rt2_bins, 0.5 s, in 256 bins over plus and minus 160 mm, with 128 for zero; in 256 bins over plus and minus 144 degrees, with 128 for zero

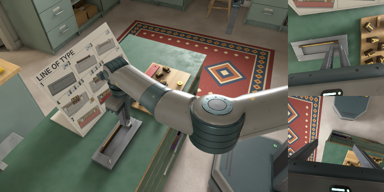R 425 -174 1095, 0 0 -100, 0 100 0, 128. L 721 360 912, 0 0 -100, -12 -99 0, 19. Camera 450 789 1604, 27 -62 -74, -93 -37 -3

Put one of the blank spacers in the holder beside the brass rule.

0 128 128 128 128 128 128 0 130 127 118 128 128 128 254
